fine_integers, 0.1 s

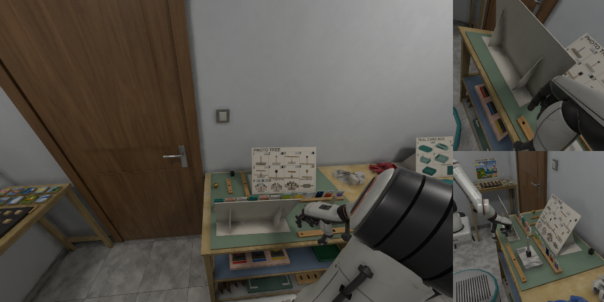R 376 -264 96, -7 -2 -100, 87 49 -7, 49, tips 21 18 176, 21 115 178, 9 62 105, -14 57 94, -30 55 85. Base. Camera 30 147 775, 84 -8 -53, -9 -100 0
37572,-26420,9640,-15558,-26719,772,4907,2114,1805,17620,2106,11467,17776,897,6219,10513,-1384,5743,9426,-3005,5522,8486,0,0,0

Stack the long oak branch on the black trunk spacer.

37180,-25729,7194,-15399,-26900,817,4912,2066,1794,17635,2108,11462,17779,897,6220,10524,-1387,5749,9426,-3053,5550,8456,0,19,1
